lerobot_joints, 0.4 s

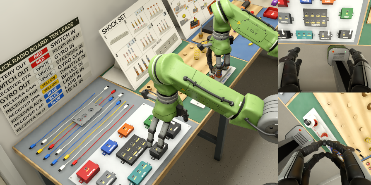R joints -14 13 16 88 109 160 158, 511 -95 110, 0 0 -100, 82 -58 0, 6, tips 19 -11 146, 18 11 147, -18 8 146, -18 -7 146. L joints 16 -14 65 64 115 154 -171, 471 311 152, 0 0 -100, 0 -100 0, 126, tips 18 74 147, 18 -74 147, -18 -74 147, -18 74 147. Torso joints 817. Base. Camera 117 815 910, 49 -54 -69, -79 -61 -8
{"right_j1.pos": -13.5, "right_j2.pos": 13.3, "right_j3.pos": 15.9, "right_j4.pos": 88.2, "right_j5.pos": 109.0, "right_j6.pos": 160.2, "right_j7.pos": 158.0, "right_grip.pos": 5, "right_thumb_x.pos": 18.9, "right_thumb_y.pos": -10.5, "right_thumb_z.pos": 146.1, "right_index_x.pos": 18.4, "right_index_y.pos": 11.5, "right_index_z.pos": 146.6, "right_middle_x.pos": -18.4, "right_middle_y.pos": 8.0, "right_middle_z.pos": 145.6, "right_ring_x.pos": -18.4, "right_ring_y.pos": -6.7, "right_ring_z.pos": 145.7, "left_j1.pos": 16.3, "left_j2.pos": -14.0, "left_j3.pos": 65.3, "left_j4.pos": 63.8, "left_j5.pos": 115.0, "left_j6.pos": 153.9, "left_j7.pos": -171.3, "left_grip.pos": 100, "left_thumb_x.pos": 18.4, "left_thumb_y.pos": 74.0, "left_thumb_z.pos": 146.6, "left_index_x.pos": 18.4, "left_index_y.pos": -74.1, "left_index_z.pos": 146.5, "left_middle_x.pos": -18.4, "left_middle_y.pos": -74.1, "left_middle_z.pos": 146.5, "left_ring_x.pos": -18.4, "left_ring_y.pos": 74.1, "left_ring_z.pos": 146.5, "t1.pos": 816.8, "forward.pos": 0.0, "left.pos": 0.0, "turn_left.pos": 0.0}

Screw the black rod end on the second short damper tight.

{"right_j1.pos": -12.7, "right_j2.pos": 12.4, "right_j3.pos": 22.9, "right_j4.pos": 79.9, "right_j5.pos": 115.2, "right_j6.pos": 153.5, "right_j7.pos": 111.0, "right_grip.pos": 17, "right_thumb_x.pos": 18.9, "right_thumb_y.pos": -19.1, "right_thumb_z.pos": 145.9, "right_index_x.pos": 18.4, "right_index_y.pos": 19.3, "right_index_z.pos": 146.3, "right_middle_x.pos": -18.4, "right_middle_y.pos": 17.4, "right_middle_z.pos": 146.3, "right_ring_x.pos": -18.4, "right_ring_y.pos": -17.9, "right_ring_z.pos": 146.5, "left_j1.pos": 16.3, "left_j2.pos": -14.0, "left_j3.pos": 65.4, "left_j4.pos": 63.8, "left_j5.pos": 115.0, "left_j6.pos": 153.9, "left_j7.pos": -171.3, "left_grip.pos": 100, "left_thumb_x.pos": 18.4, "left_thumb_y.pos": 74.0, "left_thumb_z.pos": 146.6, "left_index_x.pos": 18.4, "left_index_y.pos": -74.1, "left_index_z.pos": 146.5, "left_middle_x.pos": -18.4, "left_middle_y.pos": -74.1, "left_middle_z.pos": 146.5, "left_ring_x.pos": -18.4, "left_ring_y.pos": 74.1, "left_ring_z.pos": 146.5, "t1.pos": 816.8, "forward.pos": 0.0, "left.pos": 0.1, "turn_left.pos": 0.0}
